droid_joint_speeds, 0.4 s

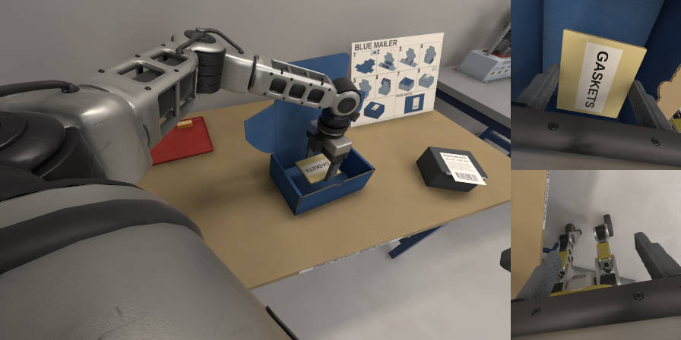R joints 102 44 -77 125 109 -102 84, 321 -140 312, -1 0 -100, -1 -100 0, 91. L joints 84 35 -101 80 88 -75 22, 509 189 90, -1 0 -100, -41 -91 1, 83. Torso joints 470. Base. Head 43 49. Camera 98 53 521, 48 45 -75, 68 -73 0

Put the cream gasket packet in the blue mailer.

[0.00, 0.00, 0.00, 0.00, 0.00, 0.00, 0.00, 0.18, -0.26, -0.17, -0.10, -0.31, -0.10, 0.27, -0.08, 0.28, 0.000, 0.000, 0.000, 0.000, 0.00, 0.00]
